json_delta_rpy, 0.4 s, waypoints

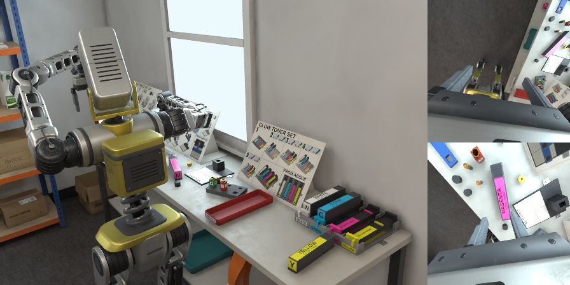R 507 -442 191, 0 0 -100, -37 -93 0, 47. L 400 -50 471, 0 0 -100, 0 -100 0, 110. Base. Camera -1202 492 901, 76 -54 -36, -59 -80 -6

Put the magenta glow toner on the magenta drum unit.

{"right": {"position": {"x": -1.9, "y": -16.1, "z": -122.4}, "rotation": {"roll": 0.0, "pitch": 0.1, "yaw": -0.9}}, "left": {"position": {"x": -0.2, "y": -0.2, "z": 0.1}}, "base": {"forward": 0.0, "left": -0.1, "turn_left": 0.0}}
